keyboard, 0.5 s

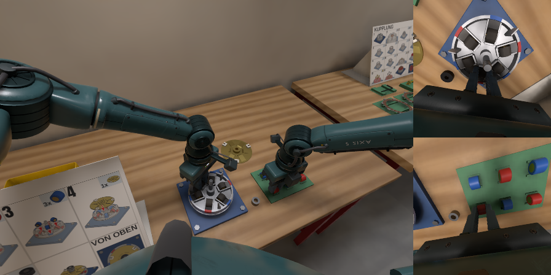R 215 536 314, 0 100 0, 92 0 39, 18. L -17 505 312, 1 100 0, -61 1 -80, 17. Base. Head -8 45. Camera 566, 0 71 70, 100 0 0

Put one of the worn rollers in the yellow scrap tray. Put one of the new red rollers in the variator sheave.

R> a1 r12 x17 L> r14 w1 x17
